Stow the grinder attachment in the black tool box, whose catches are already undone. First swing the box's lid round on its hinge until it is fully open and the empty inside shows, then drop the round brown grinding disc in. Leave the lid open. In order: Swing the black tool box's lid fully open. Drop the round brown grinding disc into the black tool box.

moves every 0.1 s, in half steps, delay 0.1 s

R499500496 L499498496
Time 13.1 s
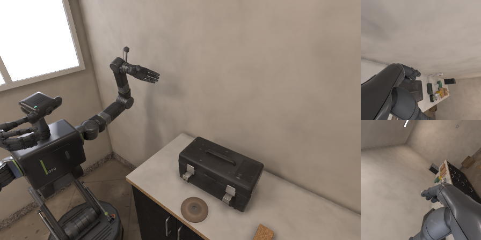C532 R377589388578489561561494421096t515488623i521606624m504606625r487607622l472604602e308650324 L457589513558490419424458451096t515512623i521394624m504394625r487393622l472396602e403657562

Lm500502500
Li498500500m500519499r500511501l500502501
Li496500500m500544485r500542494l502524507
Li495500500m502555462r502564467l506554496
Lm502542456r503552448l507561468
Li498500500m502518468r502524456l504538454
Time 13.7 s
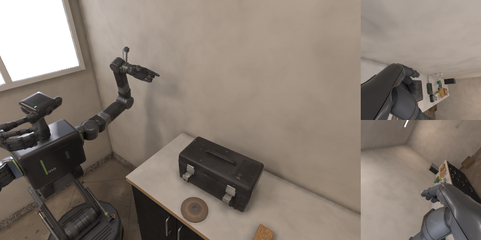C532 R377590387578489561561494421096t515488623i521606624m504606625r487607622l472604602e308651324 L457589513558490419424458451073t515512623i516395624m505452591r489457592l477450598e403657562

Ll502512463
Lm500501494r500500495l500500483
Li500501500m500500496r500499495l501500494
L511508495506500499500t500494501i500506501
L530526495512500497500t500489501i500511501
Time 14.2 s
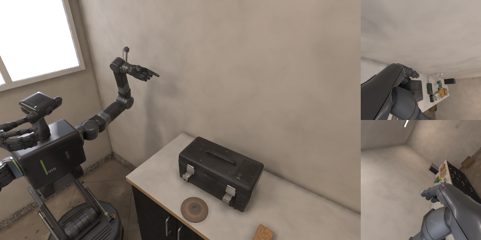C532 R377590387578489561561494421096t515488623i521606624m504606625r487607622l472604602e308651324 L457589513558490419424458451071t515512623i516396624m506456575r490460568l479461560e403657562

L545540491517502496500t500488501i499515501
L552544487519502495500t500487500i500514500e623554414
L552542485519502495500t500487500i500513500e609550407
L555550482522502497500t500487500i500512500
R497498497 L565562478528502495500t500487500i500513500e545556448
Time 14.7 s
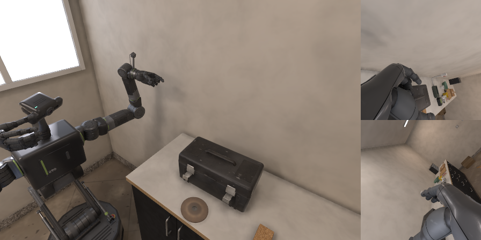C532 R377590387578489561561494421096t515488623i521606624m504606625r487607622l472604602e309651324 L470601510556502417421470446038t515491624i515419625m506456575r490460566l479461559e427670545

L571570472533502492500t500488500i500512500e527562460
L576572465535500491500t500490500i500505500e519562467
L575572455537502491500t500493500i500504500e513556470
L573568445539502490500t500496499i500507499m500500499r500500499
L570564440541502490500t500501500i499500500m500500499r500500499
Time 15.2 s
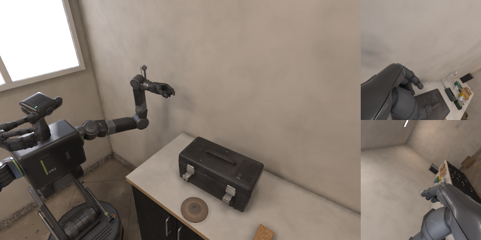C532 R377590387578489561561494421096t515488623i521606624m504606625r487607622l472604602e308651324 L487618502555521419418491443020t515477624i515429625m506456575r490460566l479461559e432683537

L562556433539502490500t500499500i500502500
L555546429539502490500t501486497i502512497m500500498r500500498l500499499e506512484
L548538420539504490500t500498500i500500501m500500501r500500501l500499500e512500481
L546532412539504490500i499497501r500500501
L542526409537504491500l500500501
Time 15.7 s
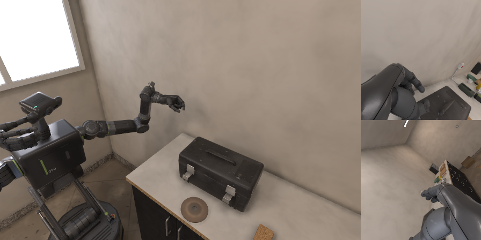C532 R377590387578489561561494421096t515488623i521606624m504606625r487607622l472604602e308650324 L502632485555543429417518447010t515471623i516436625m506456573r490460566l479460559e433688533

L536522405539502490500
L530516402538504489500
L527514399538504489500
L524510397537504491500
L522508396537502491500
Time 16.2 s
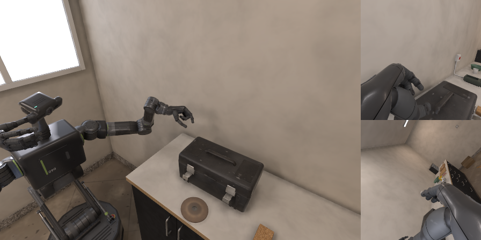C532 R377590387578489561561494421096t515488623i521606624m504606625r487607622l472604602e308650324 L512638461558560445419542460016t515475624i515431626m506456575r490460566l478461560e440684521

L518504399538502489500
L514504398538504489500
L513504400539504490500
L514508404539504490500
L513510408539504490500
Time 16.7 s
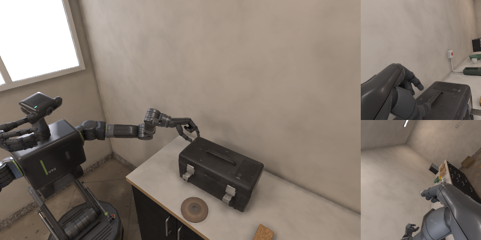C532 R377590387578489561561494421096t515488623i521606624m504606625r487607622l472604602e308650324 L517641433563571468422560481016t515475624i515431626m506456575r490460566l478461560e447678496

L513514412538504489500
L513518419538504489500
L514526424537504491500
L517538436537504491500
L522552447538504489500e496500468
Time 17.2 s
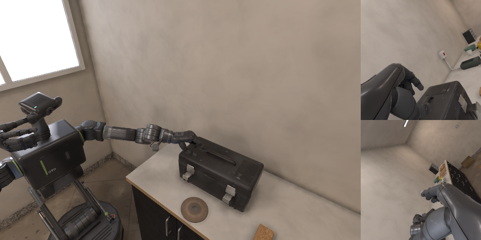C532 R377590387578489561561494421096t515488623i521606624m504606625r487607622l472604602e308650324 L522647414568572491428569506016t515475624i515431626m506456575r490460566l478461560e447675481

L527566458538504489500
L529572466539504490500
L526578471537504491500
L525582477537504491500
L524586480539504490500
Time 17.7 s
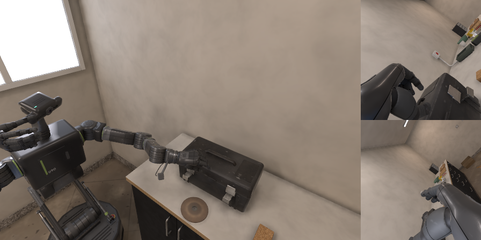C532 R377590387578489561561494421096t515488623i521606624m504606625r487607622l472604602e308650324 L528664406574567510434569529016t515475624i515431626m506456575r490460566l478461560e446677476

L523586486539504490500
L518586487539504490500e495522487
L515584492535504491500e495522489
L511564495527502491500e495518489
L506544499519502493500
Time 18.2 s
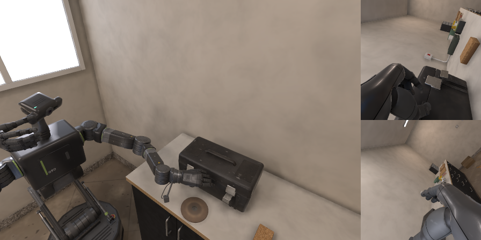C532 R377590387578489561561494421096t515488623i521606624m504606625r487607622l472604602e308650324 L534687403580553529441560554016t515475624i515431626m506456575r490460566l478461560e444684472

L500520500
L498504500
hold
hold
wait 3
L497494503
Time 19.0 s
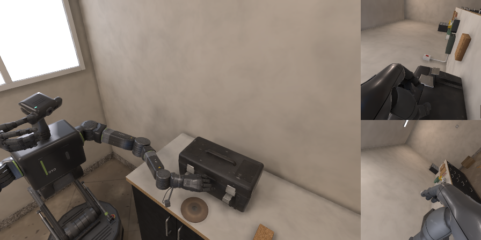C532 R377590387578489561561494421096t515488623i521606624m504606625r487607622l472604602e308650324 L535689402581550531442558557016t515475624i515431626m506456575r490460566l478461560e444685472

hold
hold
hold
L501494514
L506490525502500501500
L509488537
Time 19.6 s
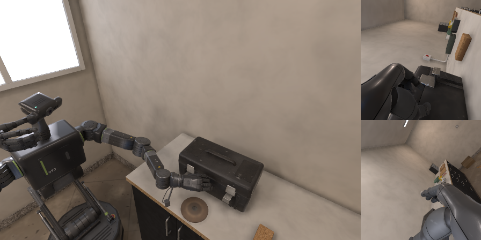C532 R377590387578489561561494421096t515488623i521606624m504606625r487607622l472604602e308650324 L535689403581550531442558557016t515475624i515431626m506456575r490460566l478461560e444685473

L509486537
L508490531
L507492519
L504490507
L501484504
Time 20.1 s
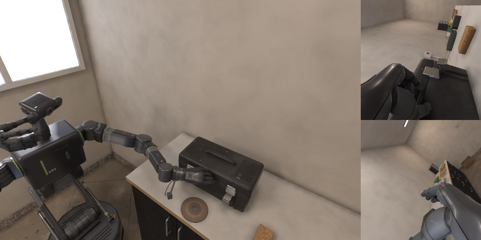C532 R377590387578489561561494421096t515488623i521606624m504606625r487607622l472604602e308650324 L537687411580551531442557557017t515475624i515431626m506456575r490460566l478461560e445685479

L501470504498500499500
L499456506493498498500
L502438510488496493500t498500500
L503424512483494490500t495499500
L504420517481492490500e503472495
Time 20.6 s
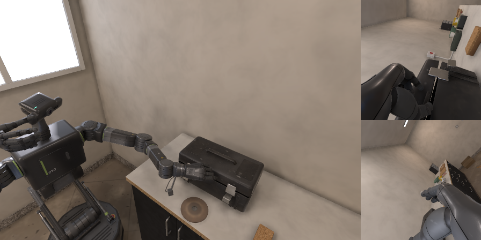C532 R377590387578489561561494421096t515488623i521606624m504606625r487607622l472604602e308650324 L538677411581550529442562553019t518477625i515431626m506456575r490460566l478461560e446681478

L508422525479490491500t494498500e503470497
L508426533481490488500
L508430539481492488500t494498499
L505432546481492490500
L505436552481492490500t495499499
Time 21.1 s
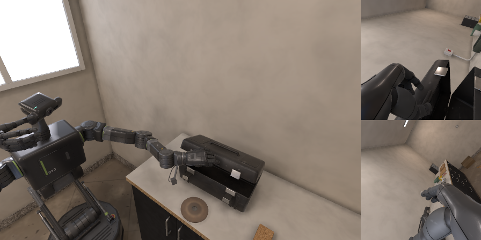C532 R377590387578489561561494421096t515488623i521606624m504606625r487607622l472604602e308650324 L540660417583548527445574538017t516476625i515431626m506456575r490460566l478461560e447677479

L506442558481492490500
L508446560481492490500
L511450563481492490500
L513454563481492490500t498500500
L514460558484494492500t499500500e502488524
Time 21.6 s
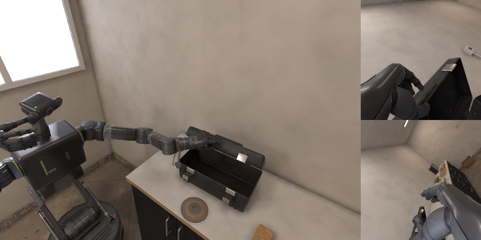C532 R377590387578489561561494421096t515488623i521606624m504606625r487607622l472604602e308650324 L543645433585546525450584519016t513475624i515431626m506456575r490460566l478461560e448674487

L511466547488496493500e501486520
L505480530493496496500t501500500
hold
hold
Lt501499500
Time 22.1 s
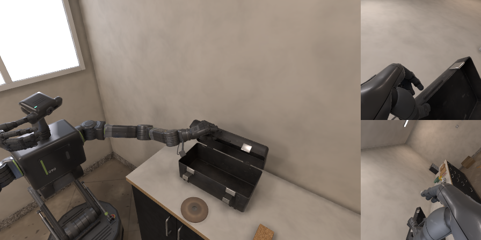C532 R377590387578489561561494421096t515488623i521606624m504606625r487607622l472604602e308650324 L545640441586544524452587510018t513476624i515431626m506456575r490460566l478461560e448672490

hold
Lt501499500
Lt501499500
L496496499t501499500
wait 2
Lt501498500
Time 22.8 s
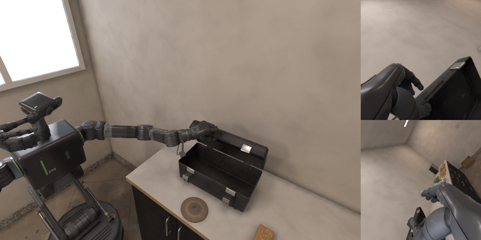C532 R377590387578489561561494421096t515488623i521606624m504606625r487607622l472604602e308650324 L545640440586544524452587510018t515477625i515431626m506456575r490460566l478461560e448672490

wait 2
L499496502t500499500i500507500
L501498504
L501498506i501507500
L502500508i501507500
L502498510i501507500
L505496511i501507500
